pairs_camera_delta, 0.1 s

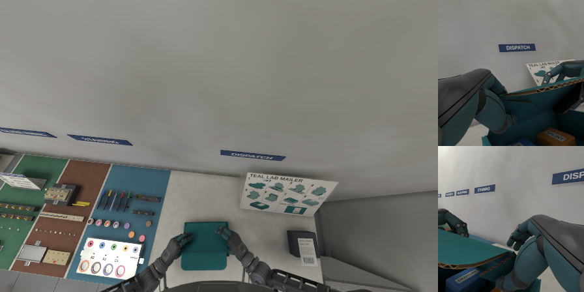R 5 440 727, -70 2 72, -22 -96 -18, 57, tips 15 8 125, 24 80 125, 6 81 125, -10 40 66. L -137 450 725, 68 -13 73, -18 93 33, 2, tips 11 -38 123, 19 -55 125, 3 -55 124, -10 -43 56. Base. Head 0 66. Camera 966, 0 -41 -91

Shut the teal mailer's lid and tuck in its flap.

R: position x=+0 y=-1 z=+0 grip=-2 thumb thumb_x=-1 thumb_y=+2 thumb_z=-1 index index_x=+0 index_y=+0 index_z=+0 middle middle_x=+0 middle_y=+0 middle_z=-1 ring ring_x=+0 ring_y=+0 ring_z=+0 | L: position x=+0 y=+0 z=+3 rotation rx=-0.3 ry=-0.3 rz=+0.2 grip=-2 thumb thumb_x=+1 thumb_y=-31 thumb_z=-16 index index_x=+1 index_y=+17 index_z=-8 middle middle_x=+2 middle_y=+13 middle_z=-7 ring ring_x=+0 ring_y=+0 ring_z=+0 | base forward=+0 left=+0 turn_left=+0.0
